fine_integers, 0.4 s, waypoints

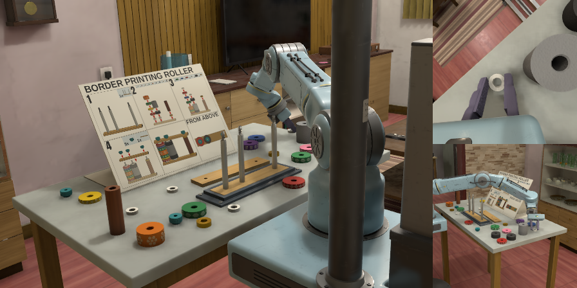R 585 -494 31, -29 -50 -82, -87 49 1, 28. Base. Camera -436 779 489, 71 -64 -30, -68 -73 -5
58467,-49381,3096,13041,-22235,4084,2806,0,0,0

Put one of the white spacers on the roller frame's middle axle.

54878,-34971,9414,12755,-22371,4033,2325,3,17,0
